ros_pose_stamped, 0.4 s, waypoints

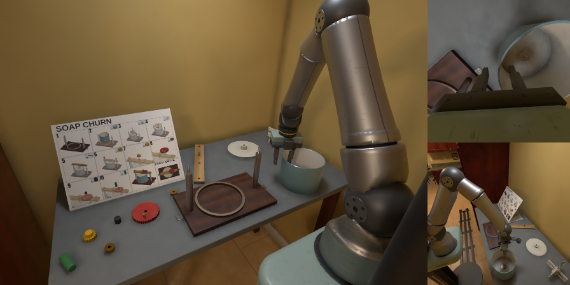R 451 -169 900, 0 0 -100, -50 -87 0, 42. Camera -114 441 1401, 78 -41 -47, -46 -89 1
pose: {position: {x: 0.4511, y: -0.1689, z: 0.8996}, orientation: {x: -0.966, y: 0.259, z: 0.000, w: 0.002}}
gripper: {position: 0.0425}

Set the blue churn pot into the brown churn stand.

pose: {position: {x: 0.4517, y: -0.1690, z: 0.8945}, orientation: {x: -0.966, y: 0.259, z: -0.001, w: 0.003}}
